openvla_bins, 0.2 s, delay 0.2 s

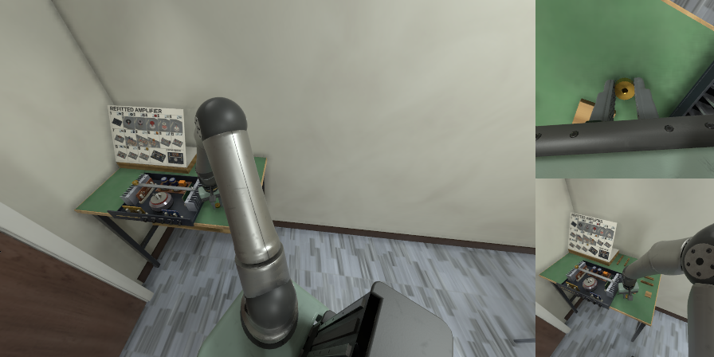R -235 124 835, 0 72 69, -92 27 -28, 22. Camera 688, 0 -71 -70

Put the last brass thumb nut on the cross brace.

128 112 113 128 128 128 2
